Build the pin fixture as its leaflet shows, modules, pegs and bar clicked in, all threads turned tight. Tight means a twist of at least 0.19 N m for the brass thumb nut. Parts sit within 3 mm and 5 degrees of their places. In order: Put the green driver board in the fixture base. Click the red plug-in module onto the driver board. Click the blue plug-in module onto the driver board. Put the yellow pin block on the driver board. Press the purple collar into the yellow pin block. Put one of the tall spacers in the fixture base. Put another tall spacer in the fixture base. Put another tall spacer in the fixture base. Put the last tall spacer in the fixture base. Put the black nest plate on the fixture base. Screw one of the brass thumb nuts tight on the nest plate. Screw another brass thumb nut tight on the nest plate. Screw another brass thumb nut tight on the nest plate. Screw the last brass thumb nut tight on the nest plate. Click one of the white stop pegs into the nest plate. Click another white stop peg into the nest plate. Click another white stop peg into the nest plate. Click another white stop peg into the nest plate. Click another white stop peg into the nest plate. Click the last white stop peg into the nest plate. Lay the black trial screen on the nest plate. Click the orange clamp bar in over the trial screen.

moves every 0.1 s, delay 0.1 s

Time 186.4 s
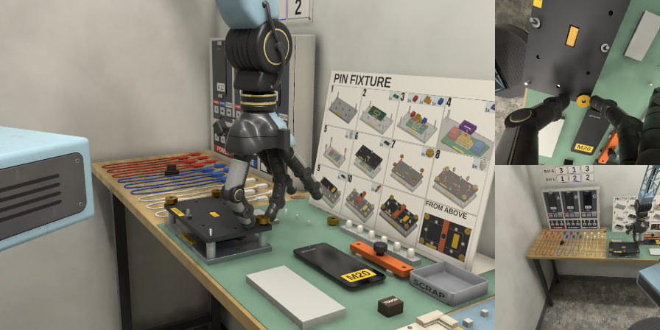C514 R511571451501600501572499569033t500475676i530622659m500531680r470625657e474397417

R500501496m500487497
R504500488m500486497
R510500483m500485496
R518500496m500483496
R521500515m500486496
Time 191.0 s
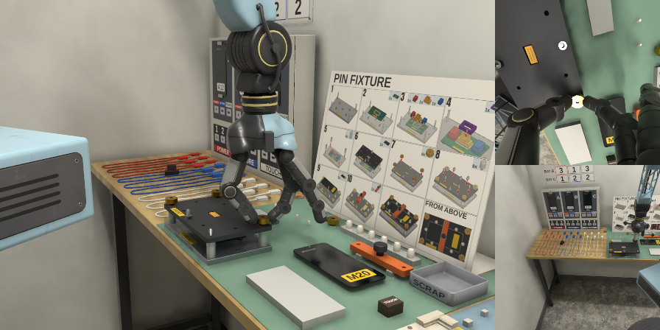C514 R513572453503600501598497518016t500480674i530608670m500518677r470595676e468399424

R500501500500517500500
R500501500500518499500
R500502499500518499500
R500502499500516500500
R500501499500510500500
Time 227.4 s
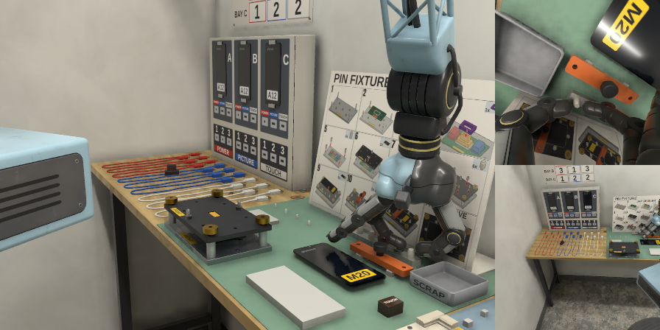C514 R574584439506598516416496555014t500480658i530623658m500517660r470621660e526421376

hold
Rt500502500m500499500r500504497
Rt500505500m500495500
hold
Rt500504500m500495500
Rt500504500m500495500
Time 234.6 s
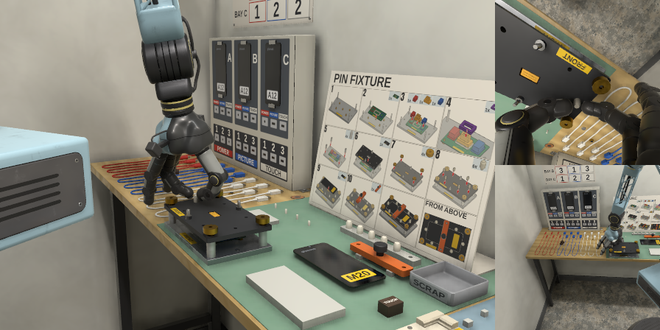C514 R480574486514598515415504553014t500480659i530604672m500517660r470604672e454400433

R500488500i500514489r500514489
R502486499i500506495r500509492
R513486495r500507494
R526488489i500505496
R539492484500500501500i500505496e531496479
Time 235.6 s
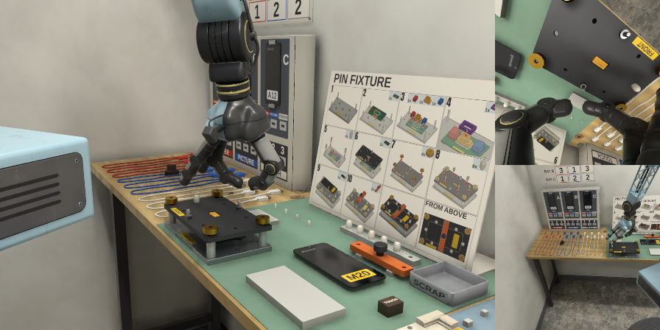C514 R509566473512598515416502554014t500480658i530624658m500518660r470624657e472396417

R546500480500500501500e531504480
R546499480e533505478
R547500480500500501500e533506476
R548500479501501502500e533508475
R549500479e532509475
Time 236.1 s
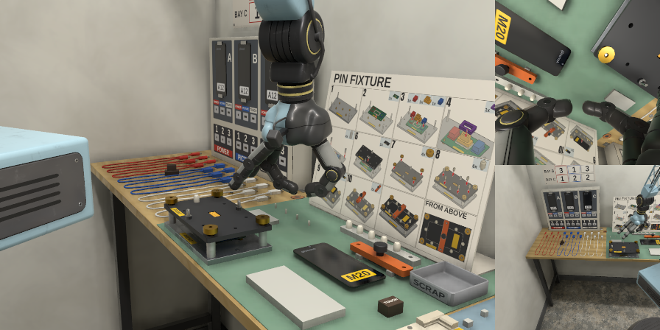C514 R534566462510598515415500553014t500480658i530625657m500518660r470624657e489398406

R549500479
R548502479500500501500
R547503479
R546510479501500501500
R543517482
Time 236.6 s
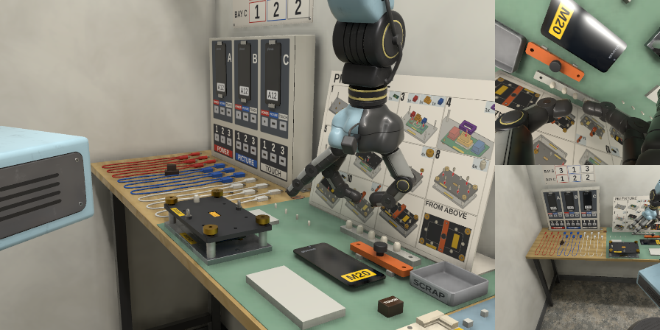C514 R557567451508599516416498554014t500480658i530625657m500518660r470624657e505404392

R530522487
R513521494500501500500
R502513499
hold
hold
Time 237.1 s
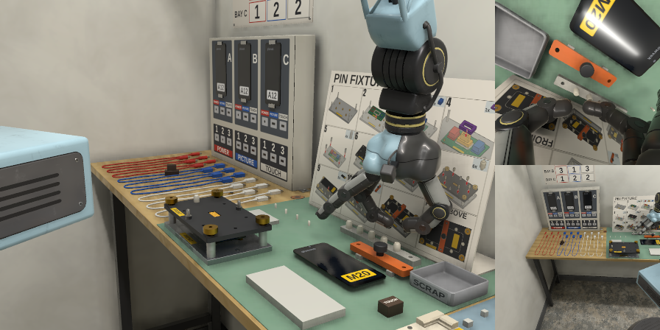C514 R570576446506598516416497554014t500480658i530625657m500518660r470624657e517414388

hold
R500508501
R500515501
R500517501
R500514500
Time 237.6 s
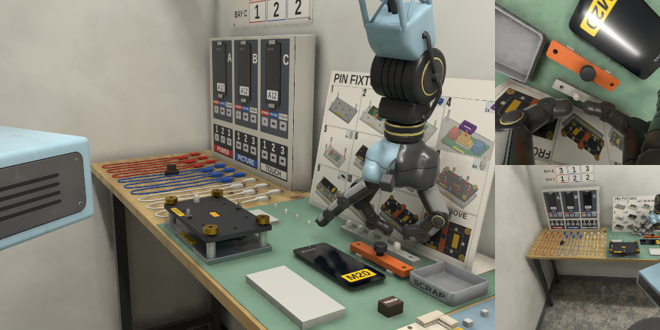C514 R570580446507598516416497554014t500480658i530625657m500518660r470624657e518416389

R500510500
R501506500
hold
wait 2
Rt500503501m500496500
Rt500505501m500495500
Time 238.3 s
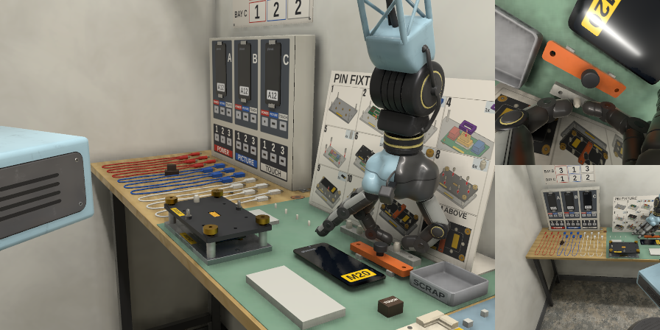C514 R570584446507598516416497554014t500480658i530625657m500518660r470624657e520419391

Rt500505500m500495500
Rt500505500m500495500
Rt500504500m500495500
Rt500500499m500497498
Rt500502497i500495504m500494496r500496504
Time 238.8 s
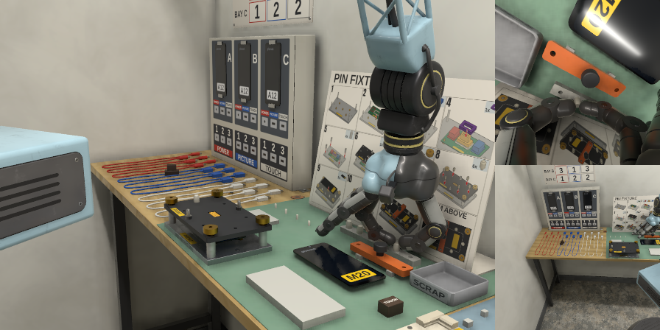C514 R570584446507598516416497554004t500485659i530625657m500513661r470624657e520419391

Ri500493506m500493495r500493506
R500497500t500505497i500492506m500492496r500493506
R500491500t500506497i500492506m500491496r500493506
R496479501i500492506r500492506
R488464503500499500500t500507497i500493505m500490495
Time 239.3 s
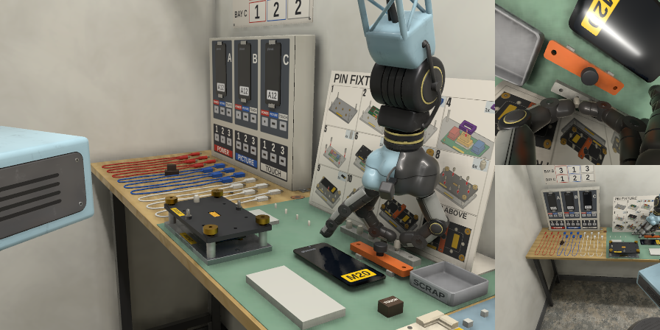C514 R570582446507598516416497554004t500484658i530615664m500512660r470617664e520418390

R475461507500497500500t500507496i500492505m500489494e471470497
R462470511t500508496i500492505m500488493r500495503
R453483513499498501500i500492505r500494504
R450491514499497501500i500492505r500493504
R449497514500497501500i500491504r500494504
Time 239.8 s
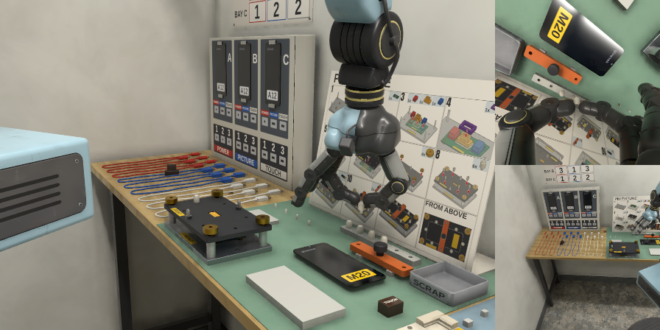C514 R552567451506598516414497551004t500484658i530603672m500512661r470607670e505404391

R448500514500498501500
R448500514500498500500i500495502r500496502
R447500515500497500500r500499500
R448500514500497501500
R449500514500497501500r500498501
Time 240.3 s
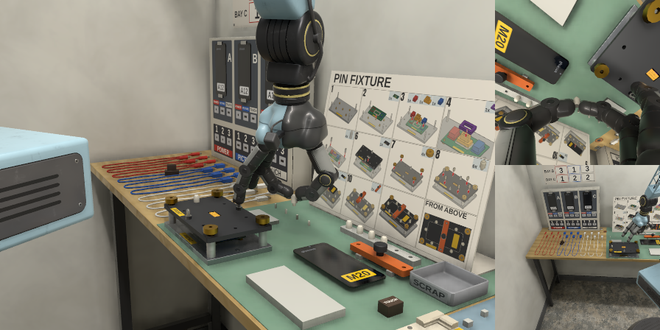C514 R524566459506598517412497547004t500484658i530595676m500512661r470601674e491397399

R449499514
R448499515499498500500r500496502
R448500514499497501500
R448501514500497501500
R449503513500497500500r500498501
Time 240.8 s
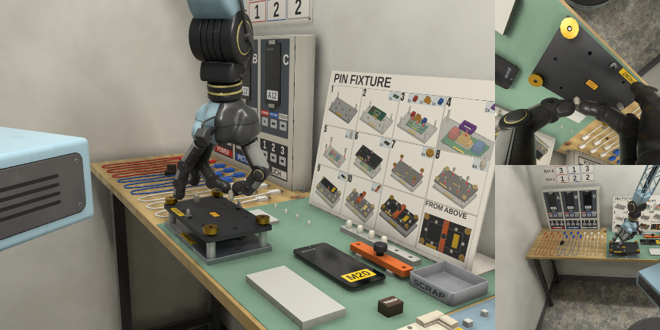C514 R496566467504599517410497543004t500484658i530595676m500512661r470598675e476393409

R450505514500497500500
R459507512
R477509506
R492509501
R499505500
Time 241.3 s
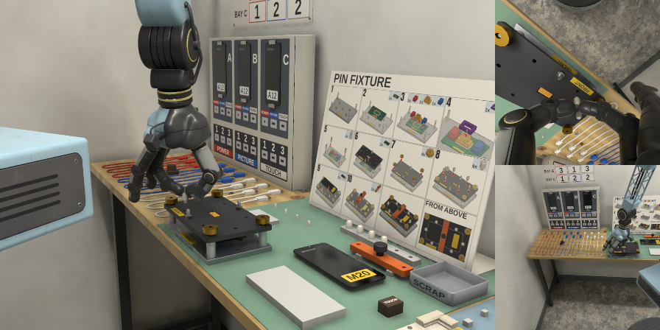C514 R477570473504599517409497541004t500484658i530595676m500512661r470597676e461394420

hold
R500499500500499500500
hold
R500501500501500500500t500511493i500502499m500482489r500500499
R499503498501501499500t500515491m500477485
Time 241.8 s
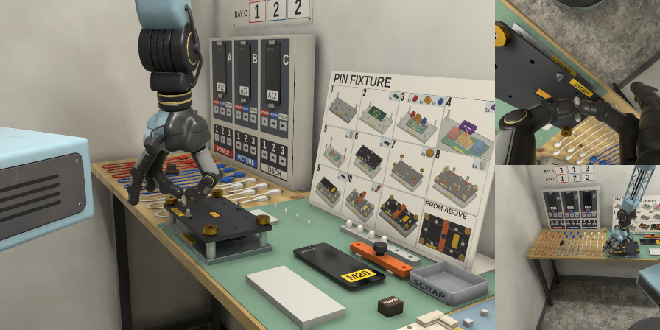C514 R477570473504599517408497540004t500484658i530595676m500512661r470596676e462394421

R498505497501501498500t500515490i500501500m500477484r500499500
R498505499t500516490m500476484
R500504500i500499501
hold
hold
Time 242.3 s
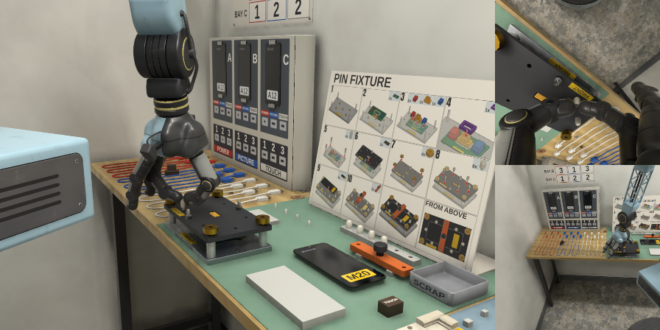C514 R476573472506598518409498541004t500485659i530596676m500512661r470595676e460395423

hold
R500501500
R500502500501500499500
R500503500
R500503500
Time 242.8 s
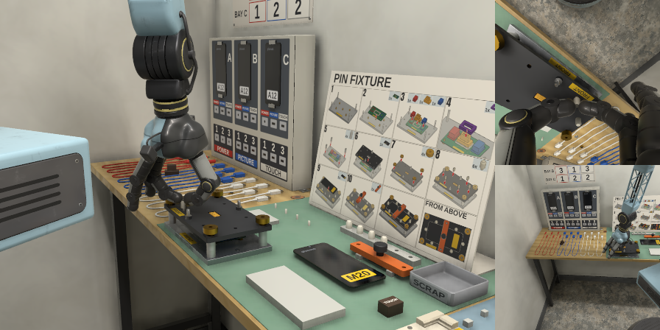C514 R476573472506598519409498541004t500485659i530595676m500512661r470595676e459395424

R500505500
R500506500
R500507500
R500508500
R500509500
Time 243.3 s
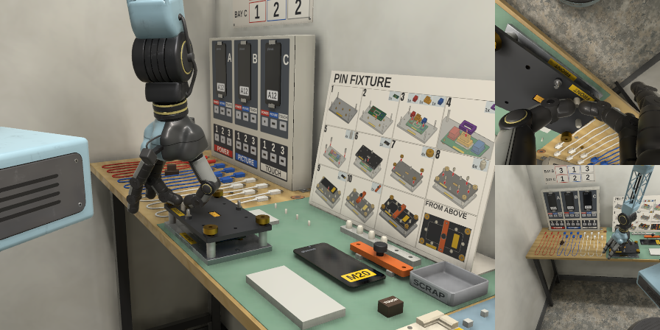C514 R476574472507598519409498541004t500485659i530595676m500512661r470595676e459396425

R500508500
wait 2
R500504500t500511493m500481489
R500501500t500504498m500493497
R500500500t500499500m500499500
Rm500501500
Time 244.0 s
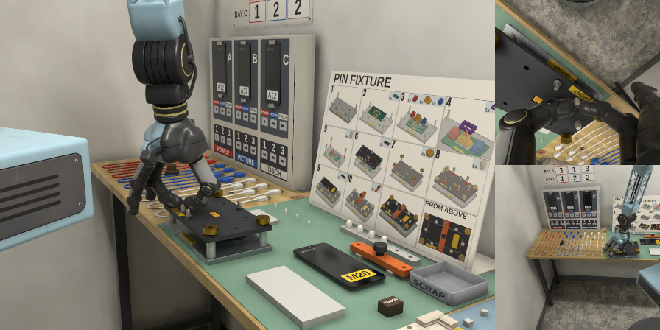C514 R476575472507598519409498541004t500485658i530595676m500512660r470595676e459397426

Rt500499500
Rt500498500m500502500
Rt500496500m500504500
Rt500495500m500506500
R500496500t500497500i500504498m500504500r500504498
R500492500i500516491r500515492
R500487500i500517490r500517491
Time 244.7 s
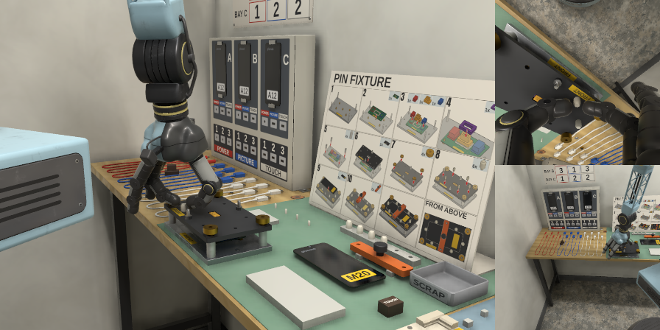C514 R476574472507598519409498541015t500480658i530597675m500518660r470597675e459396425

R502486499i500516490r500516490
R515491496500501500500i500515489r500515489
R531497493499502501500i500512491r500512490
R544501492499502501500i500508493r500509493e532504488
R550500491500502501500t500501500i500504496e534505486
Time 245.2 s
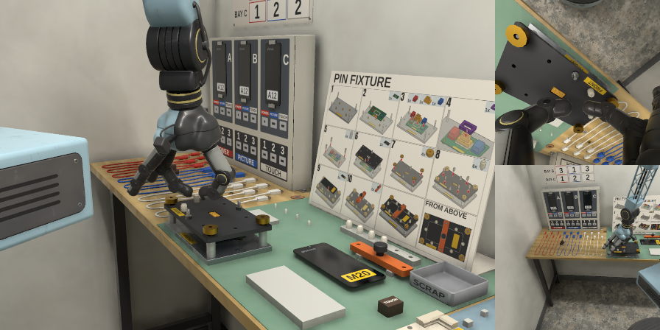C514 R485569470506598518409498542015t500480658i530622660m500518660r470621660e463393419

R551500489500503500500i500502498e536505483
R553500489500503500500e537506481
R554500489500503500500e535507481
R554500490500503500500e533508481
R553500489500502500500e532509481
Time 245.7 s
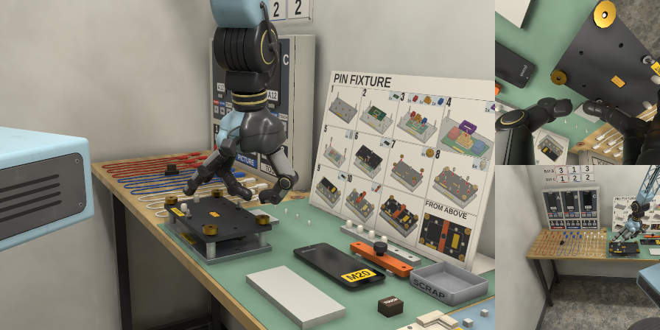C514 R513569464507598517412498547014t500480658i530625657m500518660r470624657e482397409

R553500488500502501500e530510482
R554500489500503501500e529510482
R554500490500503500500
R554501490500503500500
R553501489500503500500
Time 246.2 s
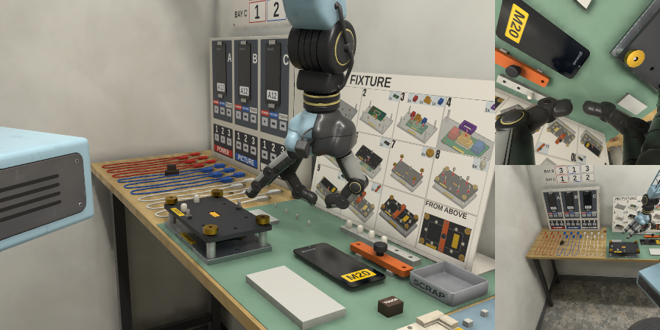C514 R539569459506598517413497550014t500481658i530625657m500518660r470624657e499402399

R552505489500503500500
R550510489
R535514493501502499500
R518516496
R505511499500501499500
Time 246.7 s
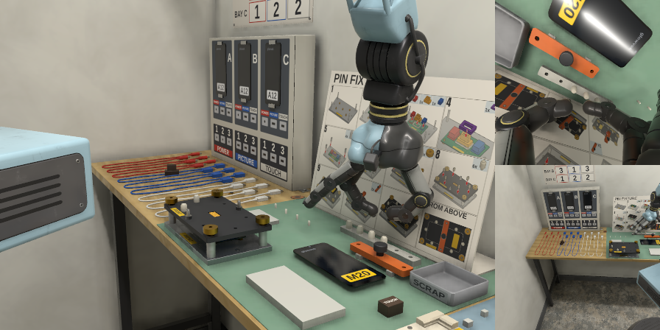C514 R566574453506598517416496554014t500481658i530624657m500518660r470624657e513412392

hold
hold
hold
R500508500
R500515500
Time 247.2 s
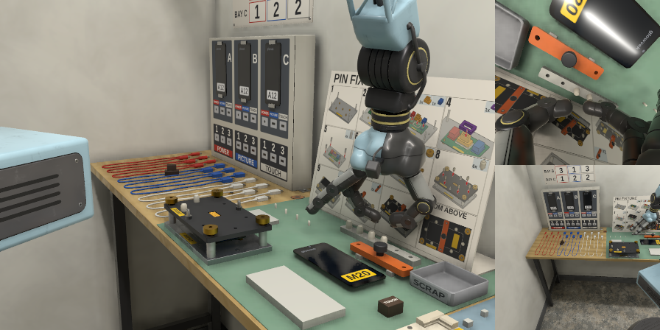C514 R567576453507598516416497554014t500481658i530624657m500518660r470624657e515414393

R499517500
R499513500
R499510500
R500506501
hold
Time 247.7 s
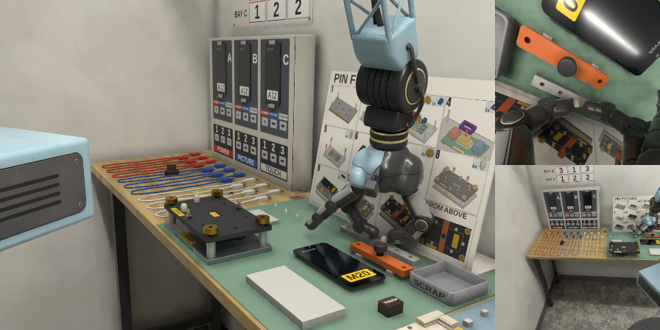C514 R566584453507598516416497554014t500481658i530624657m500518660r470624657e518418396

R500500500
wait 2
Rt500502500m500498500
Rt500505500m500495500
Rm500495500
Rt500504500m500494500
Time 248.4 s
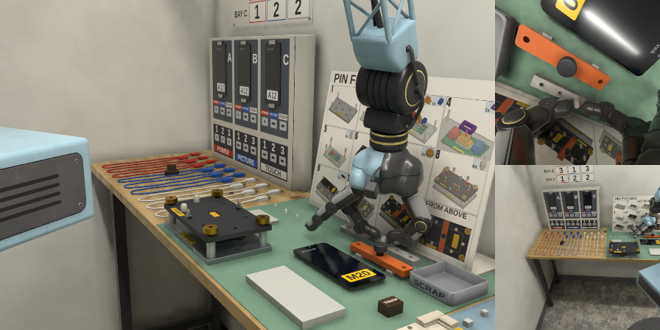C514 R566584453507598516416497554009t500483658i530624657m500515660r470624657e518419396

Rt500504500m500494500
Rt500499499m500499499
Rt500502498i500497502m500495497r500499501
Ri500495505m500495496r500496503
R500499500t500504498i500495505m500495497r500495504
R500494500i500494505m500494497r500495504
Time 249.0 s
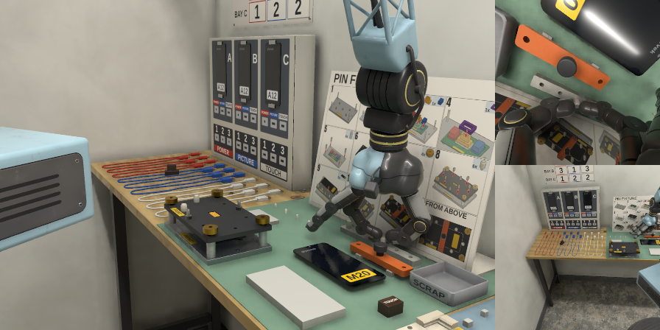C514 R566584453507598516416497554005t500484658i530622659m500512660r470623659e518419396

R499487500i500495504m500493497r500492506
R495471500500498500500t500505497i500496503m500492496r500492506
R488458500500496500500i500493505r500492506
R475459499500495500500t500506496i500493505m500491495r500492505e471467489
R462468499500495500500t500507496i500493505m500490495r500493505e469470494
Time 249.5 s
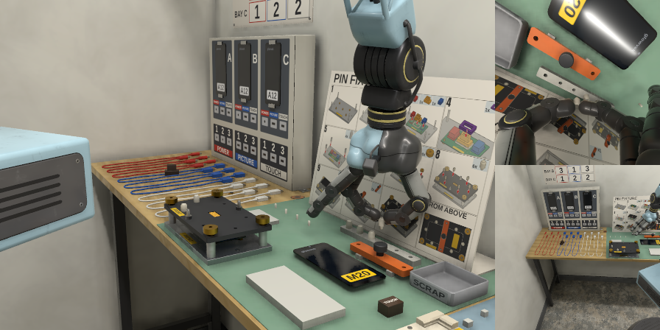C514 R564573453507598517415497552005t500484658i530615665m500512660r470612667e513411392

R453481500500495501500i500494504m500489494r500493504
R450490499499496501500t500508496i500495503r500494504
R448497500499495501500i500495503m500488494
R447499501500495500500i500496502r500495502
R447500500500495500500i500495502m500488493r500497501
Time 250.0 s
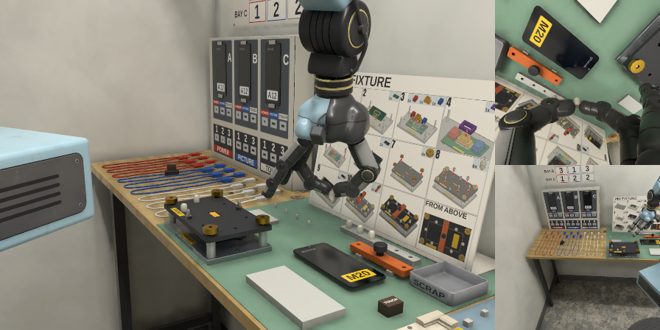C514 R540563453505598517410497544004t500485658i530605671m500512660r470603673e497398391

R447500499500495501500
R447500500500495501500t500508495i500495502r500496502
R448500499500495501500i500494503r500495502
R448502499499495501500
R448504500499495501500
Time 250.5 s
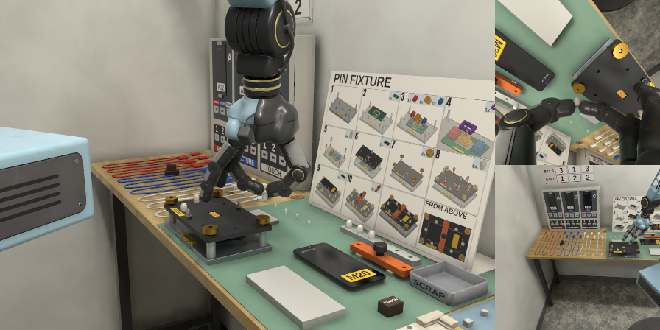C514 R511563453504598518407497536004t500485658i530598675m500512661r470597675e484391395

R449510500500495500500
R455515500500495500500
R472516500
R490513500
R499507499
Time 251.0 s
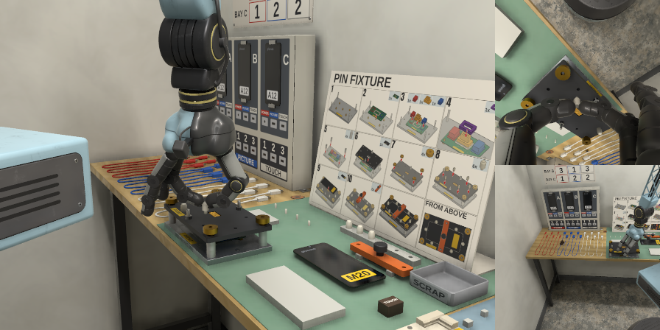C514 R487569453502598518404497528004t500485658i530595676m500512661r470595676e474391406

hold
hold
hold
R500503499501500499500t500509494i500501499m500486491r500501500
R499505497502500498500t500514491i500502499m500479486r500502499
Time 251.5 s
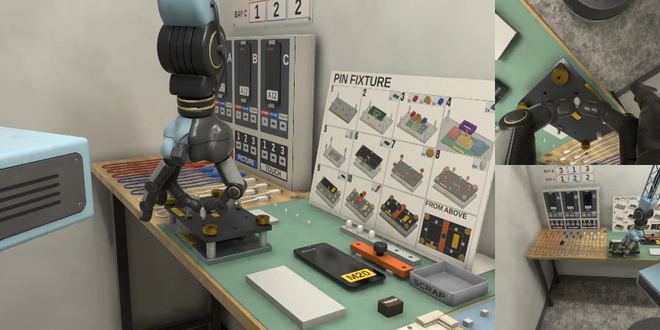C514 R487570453502598517404497528004t500485658i530595676m500512661r470595676e475392407

R499505497t500515490i500501499m500477485r500501500
R500504499
Rt500516490i500499500r500499500
R500501500i500499501
Rr500499500
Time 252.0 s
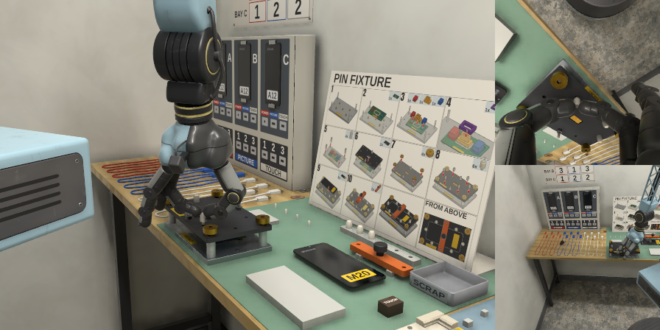C514 R487573452504598519404498528004t500485659i530595676m500512661r470596676e474393410

hold
hold
R500501500503500499500
R500502499505500498500
R500502499504500498500
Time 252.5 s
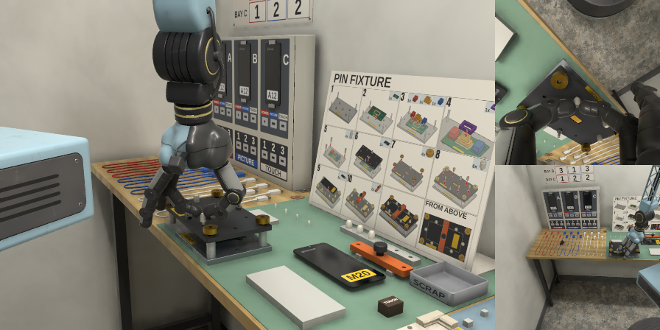C514 R487573452504598521404498528004t500485659i530595676m500512661r470595676e474393410

R500503500
R500505500
R500506500
R500507500
R500507500
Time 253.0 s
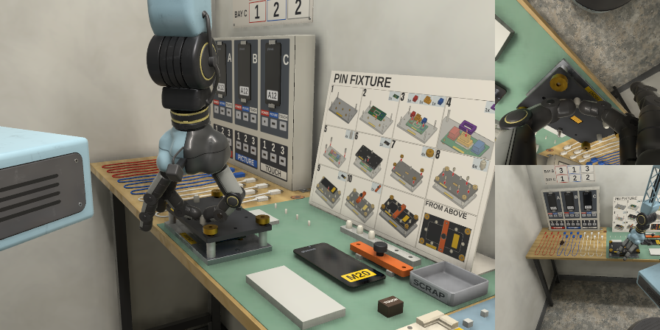C514 R487574452506597524404499528004t500485659i530595676m500512661r470595676e474394411

R500508501
R500507500
R500507500
hold
hold
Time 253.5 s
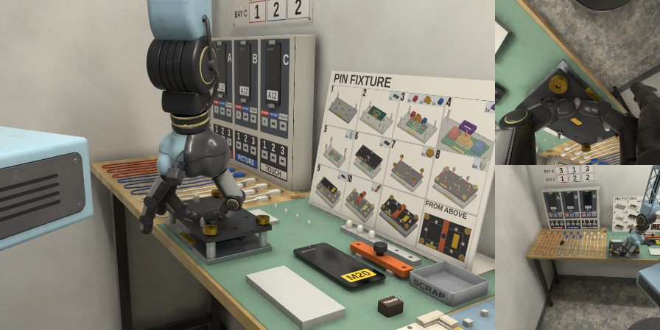C514 R487575452506597524404499528004t500485658i530595676m500513660r470595676e475395413

R500503500t500508495m500487493
R500500500t500500501m500499500
R500500500t500499500m500501500
R500500500
Rt500498500
Rt500498500m500502500
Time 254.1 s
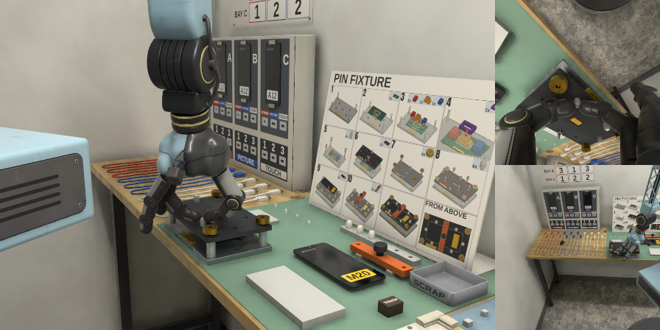C514 R487575452506597524404499528005t500485658i530595676m500513660r470595676e475394412

Rt500495500m500504500
R500499500t500496500i500511494m500504500r500511494
R500496500i500517491r500520489
R500492500i500520488r500520488
R500488500i500516489r500514490
